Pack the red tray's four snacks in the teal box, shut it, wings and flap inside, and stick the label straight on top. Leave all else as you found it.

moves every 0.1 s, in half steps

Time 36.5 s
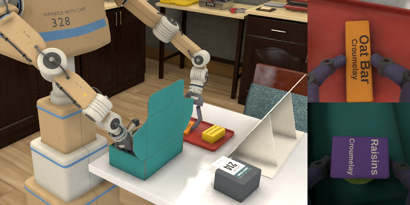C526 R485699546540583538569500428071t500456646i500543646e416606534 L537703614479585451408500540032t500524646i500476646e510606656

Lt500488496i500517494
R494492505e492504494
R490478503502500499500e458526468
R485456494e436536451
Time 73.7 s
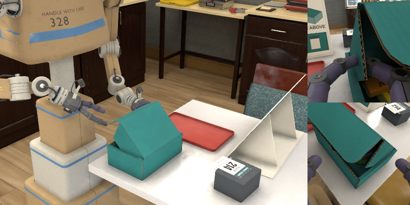C526 R455659549583554512520491403106t500438646i500561647e341622523 L504678584562504421421500438000t500507645i500494644e446635679

R572474518499472527500 Lt500478486i500525487
R574472517499472527500
R572478518499472527500
R571484519500470528500
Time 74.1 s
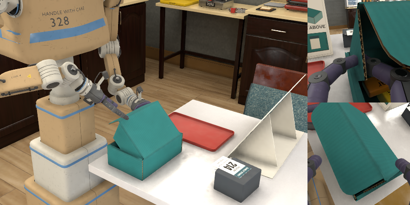C526 R470655552568568526541494409106t500438646i500561647e372618512 L504678584562504421421500438000t500507645i500494645e446635679

R559500521500472528500
R549516519499474527500
R535524518498478523500
R524518514498484517500
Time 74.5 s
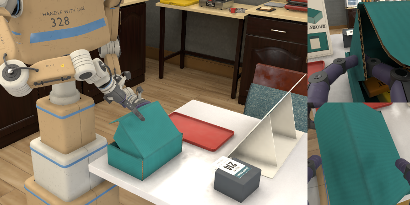C526 R480658556549579537557503418106t500438646i500561647e395609514 L504678584562504421421500438000t500507645i500494645e446635679

R512510508500490510500
R504502505
hold
R498498501
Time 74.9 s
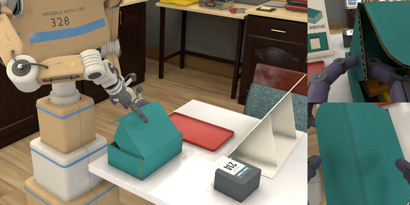C526 R482660557544581539561506421106t500438646i500561647e400607515 L504678584562504421421500438000t500507645i500494645e446635679

Rt500501500i500499500
R498506504t500504500i500495501
R495520509501500502500t500512501i500484502 Lt500479487i500523488
R496528511t500504500i500494501 Lt500489495i500512495
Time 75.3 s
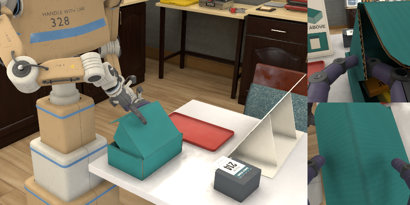C526 R481663558543581540561507421090t500446647i500553648e400608516 L504678584562504421421500438000t500507645i500493645e446635679

R501530507501502502500t500510500i500483500 Lt500501500i500500501
R503522503t500497499i500499499 Lt500502500i500498500
R500510503500502500500t500496499i500507498 Lt500504500i500496500
Rt500494499i500511499 L491498508t500512500i500488500
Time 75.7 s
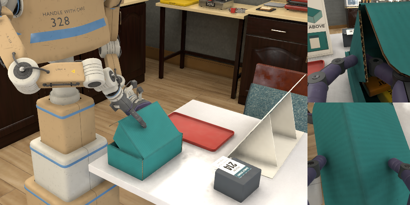C526 R482667558543581539560507420089t500445646i500551647e400610518 L504678584561504421421500439002t500510646i500491645e446635679

Ri500509499 L476498528t500514500i500484501
L461498550t500509500i500489501
R498496501499500498500t500502500i500499500 L450500565i500495501
R498500501496502495500t500506501i500495501e496498495 L456498563503502495500
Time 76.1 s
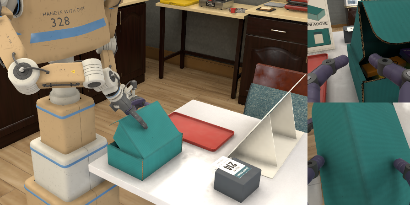C526 R482667559544581539559506420098t500443646i500558646e399610518 L495678595561504421421501439028t500523646i500478646e441633687

R500504500492502494500t500511501i500489502e492502496 L474496547513502487500e500488544
R502506499489504493500i500490501 L497496528522504479500e517492533
R500508500489504493500 L516494510524506475500e527498520
R500508500489504493500t500503500i500493501 L524494498525506474500
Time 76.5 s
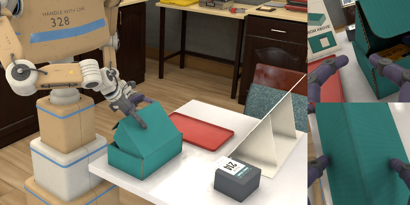C526 R482668558549581532558497418084t500451647i500552647e397611517 L496678600559508420420522444028t500523646i500478646e443630694

R497508500492506494500t500503500i500493501 L527492495528506474500
R497506500493506495500t500504499i500494500 L526492497528506474500
R500506500493506495500t500505500i500494500 L526494497526506475500
R500506500493506495500t500505500i500494500 L527492495526506475500
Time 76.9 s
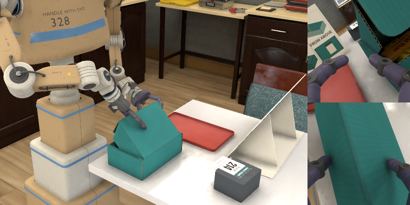C526 R483670558553581525554490416078t500454646i500548647e395613518 L502677599558513419425548454028t500523646i500478646e450630697

R499504498493506495500t500505500i500494500 L526494497528506474500
R499504498495506497500 L525492495528506474500
R500504497495506497500 L526492497528506474500
R500506497495508497500 L527492495528506474500
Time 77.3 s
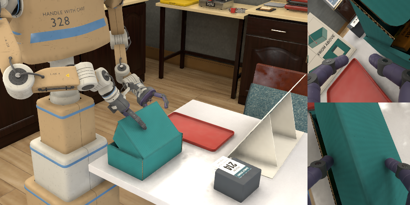C526 R483670557556580520551485415073t500456646i500546647e394615519 L507676598557518420433567468028t500523646i500478646e456630698

R499506498496508495500t500507500i500492500 L527494495528506474500
R500504500496508495500t500507500 L525494495526506475500
R500504500495508497500i500492500 L523492496525506477500
R497506500496506498500 L519492497522504479500
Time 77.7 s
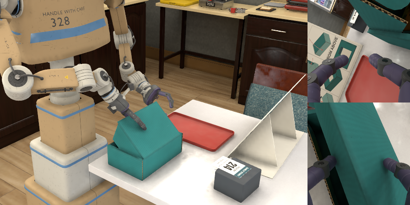C526 R484671557560579513546480413066t500460646i500543647e392617520 L514675597558524422448584488028t500523646i500478646e461629698

R494508502496504498500i500493499 L516494497516502484500
R493512504495504497500 L507496499509502492500
R489516506492502494500
R486520509492500494500
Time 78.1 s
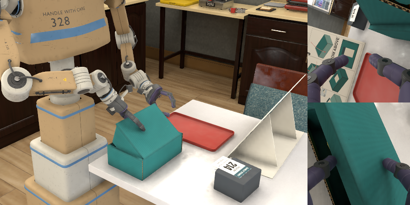C526 R483674558563578508544474414065t500461646i500542646e390618521 L516675597558526423452588493028t500523646i500478646e463629698

R485524510493498495500
R484522508i500494500
R487516506499498498500
R488514505500498500500
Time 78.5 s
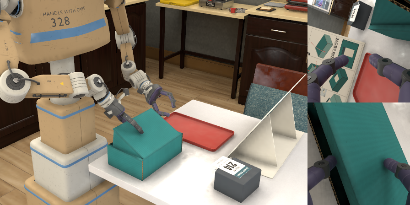C526 R481677559564576507545471415067t500461646i500544646e388620521 L516675597558526423452587493028t500523646i500478646e463629698

R488514505501498502500
R491512505504502502500t500501500i500496500
R494506505508508504500t500499500i500499500
R495500507513514503500t500497500i500501500
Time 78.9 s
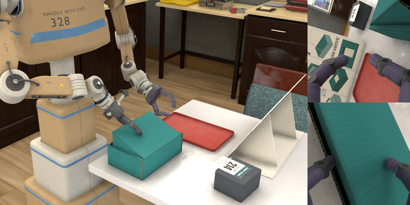C526 R480679561563577508543474413071t500459646i500547646e387620522 L516675597558526423452587493028t500523646i500478646e463629698

R496496508517520504500t500496500i500503500
R498496510518524506500t500487500i500509500
R498496510518524506500t500483499i500511500e501508514
R496496508517524504500t500488500i500510500
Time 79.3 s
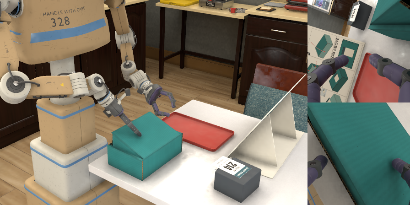C526 R480679563562578508529486405098t500444646i500558646e386623525 L516675597558526423452587493028t500523646i500478646e463629698

R496494508518524503500t500497500i500507500
R498496510518522503500
R496500508517518504500i500500501
R495508507511514504500i500497501
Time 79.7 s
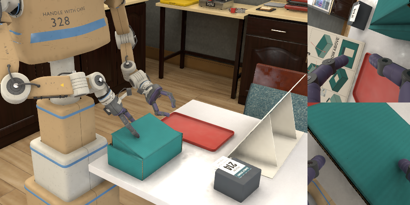C526 R480678564561579508517497401105t500443646i500565646e386625529 L516675597558526423452587493028t500523646i500478646e463629698

R492520506507510502500i500494501
R491528505i500493501
R491530505i500492501
R493522504i500491501
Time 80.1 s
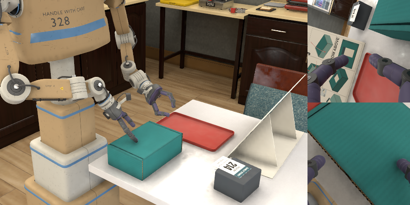C526 R479684565561579507512499401102t500444646i500563646e385626530 L515675597558526423452587493028t500523646i500478646e463629698

Ri500491501
R497492503i500491501
R497470503t500498500i500492501e505496493
R504452489500496500500t500509500i500487500
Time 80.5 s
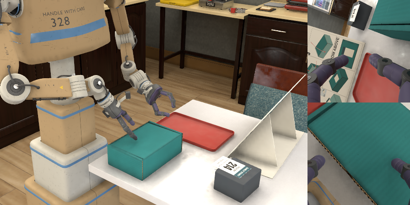C526 R479682566561579507512500401095t500443646i500555647e385626530 L516675597558526423452587493028t500523646i500478646e463629698

R510448471497492497500i500488500
R519458445493484495500t500509500i500490500
R529470419491476495500t500505500
R536480405488472495500t500496500i500498500e525456448
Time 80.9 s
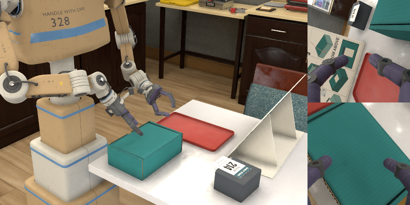C526 R485673552562577511526493404073t500454646i500544647e387622524 L516675597558526423452587493028t500523646i500478646e463629698

R536484403488470492500t500501500i500488499e526452450
R536484403488470492500t500502500i500499500e527450454
R534484407488472492500t500505500i500502500
R528484425489478493500
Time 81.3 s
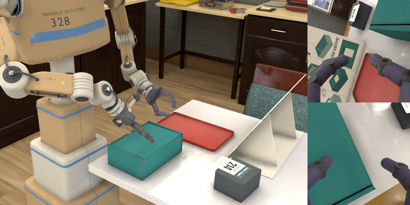C526 R493670532564575517545483412069t500455646i500541647e392612514 L516675597558526423452587493028t500523646i500478646e463629698

R520486442492484496500
R510492468496490498500
R502496490499496498500
hold
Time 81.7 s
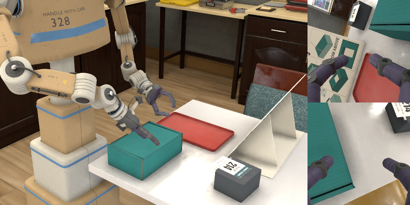C526 R495669526564575520550480416070t500456646i500543646e396607512 L516675597558526423452587493028t500523646i500478646e463629698

hold
hold
L499496498
R497496500e503502497 Le508506501
Re502508496 Le511510504
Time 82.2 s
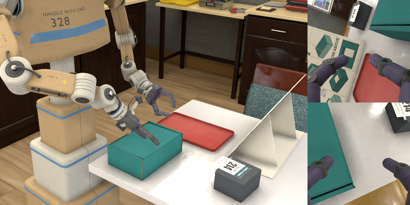C526 R495669526564575520550480416070t500456646i500543646e396607512 L516675597558526423452587493028t500523646i500478646e464629698

Re502512493 L498496501e508516506
Re502514493 Le504518507
R498496501e504516492 Le505522509
Re504518492 Le508524509
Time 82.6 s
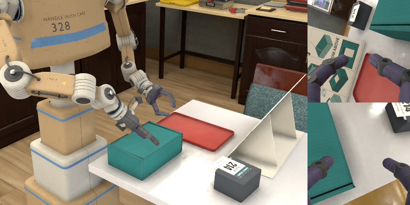C526 R495669526564575519550480416070t500456646i500543646e395611510 L516675597558526423452587493028t500523646i500478646e465633700

Re504522492 Le508528509
Re505524491 Le506532511
Re507524489 Le507534512
R498494501e507524489 Le509534511
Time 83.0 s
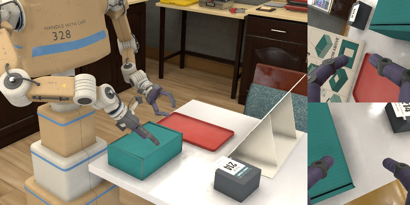C526 R495669526564575519550480416070t500456646i500543646e396616508 L515675597558526423452587493028t500523646i500478646e466639703

Re508524491 Le509534508
Re509524492 Le508534506
Re509524492 Le508536506
Re511522491 Le508536506
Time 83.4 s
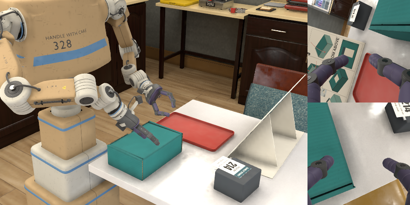C526 R495669526564574519550480416070t500456646i500543646e397622506 L516675597558526423452587493028t500523646i500478646e468646705

Re511522491 Le508538504
Re512522493 Le508538504
Re512522493 Le508538501
Re512520493 Le508538501
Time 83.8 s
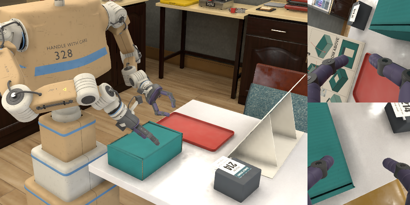C526 R495669526564575519550480416070t500456646i500543646e398627504 L516675597558526423452587493028t500523646i500478646e469654707

R498498501e512518493 Le507536499
Re512514495 Le506532498
Re510512497 Le506528498
R497498500e507510496 L498498501e505522496
